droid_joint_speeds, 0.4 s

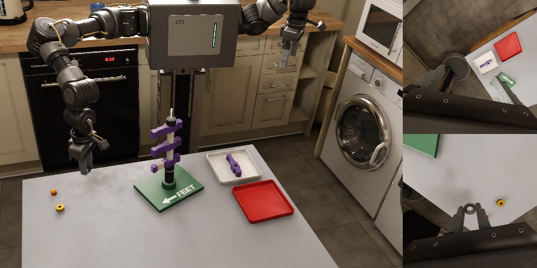R joints 105 49 -127 90 -65 10 -113, 533 -437 116, -1 1 -100, 89 -45 -1, 27. L joints 153 37 -124 122 -72 45 -141, 401 278 428, 0 0 -100, 78 -63 0, 110. Torso joints 717. Camera 1638 -355 1050, -78 22 -58, 21 97 7

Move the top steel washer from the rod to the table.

[-0.43, 0.07, 0.06, -0.40, 0.24, -0.08, -0.01, 1.00, 0.00, 0.00, 0.00, 0.00, 0.00, 0.00, 0.00, 0.00, 0.001]
